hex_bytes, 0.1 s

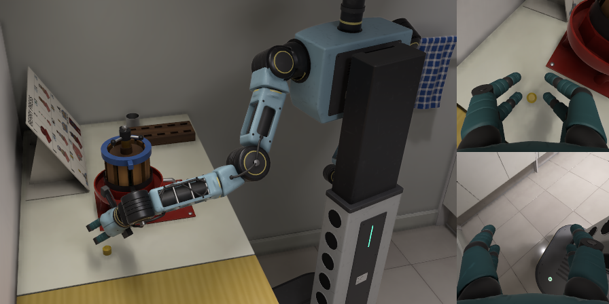R 557 1254 1616, 67 72 -19, -41 13 -90, 112, tips 19 -66 131, 19 66 131, -19 66 131, -19 -66 131. L -300 961 1163, -51 71 48, 69 1 72, 35, tips 19 26 131, 19 -26 131, -19 -26 131, -19 25 131. Base. Camera 1857, 2 52 85, 100 -3 0

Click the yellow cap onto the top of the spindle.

8008008008008008000008008008008008008008008008008008008007FB8067FF7F580A7FCADE800800800800800800800800800800800800800800800
